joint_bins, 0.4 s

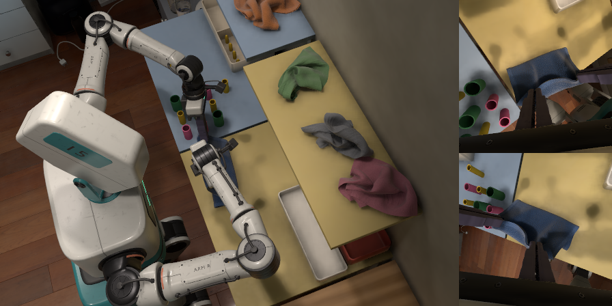R joints 100 13 -96 113 93 -64 95, 329 92 143, 2 34 -94, 10 -94 -34, 3. L joints 113 68 -114 122 -68 71 -154, 358 216 132, -7 -33 -94, -35 -87 34, 4. Torso joints 302. Base. Camera 267 -600 1515, 9 46 -88, 93 -35 -9

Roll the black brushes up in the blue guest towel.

128 126 126 127 136 131 124 0 126 125 127 127 133 134 126 0 128 128 128 128
